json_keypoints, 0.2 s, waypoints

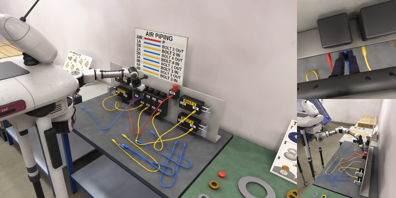R 904 89 997, 39 0 -92, 0 -100 0, 11. Base. Camera -150 -853 1705, 69 57 -46, 65 -76 4
{"arm": {"points": [857.1, 88.4, 1107.8, 904.3, 104.6, 997.6, 904.3, 73.3, 997.4]}, "base": [0.0, 0.0, 0.000]}

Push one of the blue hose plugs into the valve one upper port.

{"arm": {"points": [855.6, 88.2, 1108.5, 902.1, 110.2, 998.0, 902.1, 66.9, 997.8]}, "base": [0.2, 0.0, 0.000]}
